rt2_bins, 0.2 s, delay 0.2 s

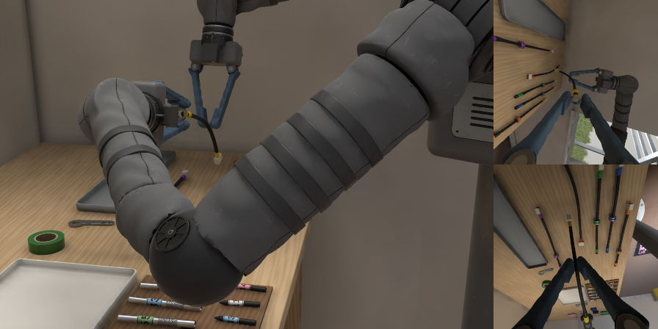R 642 -75 941, -12 33 -94, -93 -36 -1, 7. L 576 88 1002, 33 -91 -24, 8 -23 97, 20. Camera -199 946 1295, 56 -76 -32, -81 -59 -1

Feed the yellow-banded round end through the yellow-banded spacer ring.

0 126 132 129 128 128 128 240 128 128 128 128 128 128 254
